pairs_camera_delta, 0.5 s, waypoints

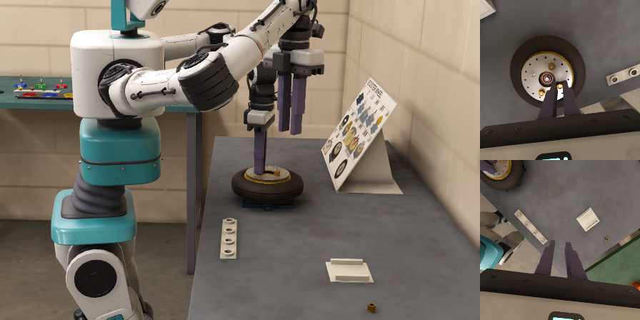R 105 -70 1344, -2 95 30, 67 24 -71, 24. L 53 22 1725, -3 95 30, -25 29 -92, 12. Base. Camera 1486, 2 -95 -30

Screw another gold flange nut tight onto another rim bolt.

R: position x=+0 y=+0 z=+0 | L: rotation rx=-0.6 ry=+21.9 rz=+6.9 grip=+15 | base forward=+0 left=+0 turn_left=+0.0
